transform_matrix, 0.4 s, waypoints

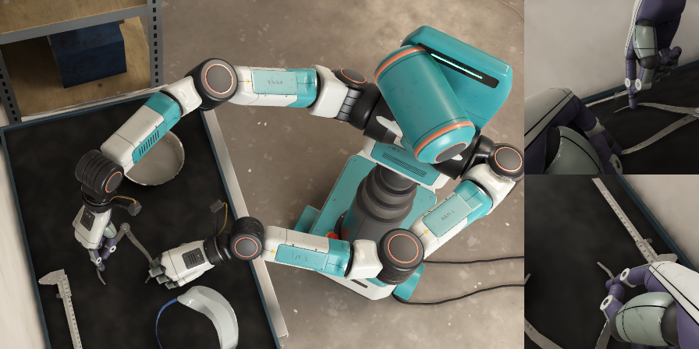R 629 -480 24, -27 27 -92, 92 -22 -33, 0, tips 33 78 94, 34 104 118, 5 29 74, -8 26 69, -19 28 64. L 624 -376 6, 15 -51 -85, -81 43 -41, 0, tips 21 -45 80, 16 -57 121, 6 -37 86, -9 -31 78, -19 -32 70. Camera 1154 -27 1799, -42 -13 -90, -46 88 9
right matrix: 0.291 0.918 -0.270 0.629 0.937 -0.217 0.272 -0.480 0.191 -0.333 -0.923 0.024; gripper: 0.000; thumb: 0.033 0.078 0.094; index: 0.034 0.104 0.118; middle: 0.005 0.029 0.074; ring: -0.008 0.026 0.069; little: -0.019 0.028 0.064
left matrix: -0.572 -0.805 0.154 0.624 -0.744 0.431 -0.511 -0.376 0.345 -0.407 -0.846 0.006; gripper: 0.000; thumb: 0.021 -0.045 0.080; index: 0.016 -0.057 0.121; middle: 0.006 -0.037 0.086; ring: -0.009 -0.031 0.078; little: -0.019 -0.032 0.070

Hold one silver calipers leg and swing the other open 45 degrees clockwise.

right matrix: 0.427 0.872 -0.239 0.626 0.886 -0.351 0.304 -0.509 0.181 -0.342 -0.922 0.018; thumb: 0.033 0.078 0.095; index: 0.021 0.119 0.111; ring: -0.009 0.026 0.068; little: -0.019 0.029 0.065
left matrix: -0.564 -0.813 0.147 0.627 -0.753 0.433 -0.496 -0.374 0.340 -0.390 -0.856 -0.005; thumb: 0.021 -0.045 0.079; index: 0.021 -0.034 0.112; middle: 0.006 -0.037 0.087; ring: -0.009 -0.031 0.079
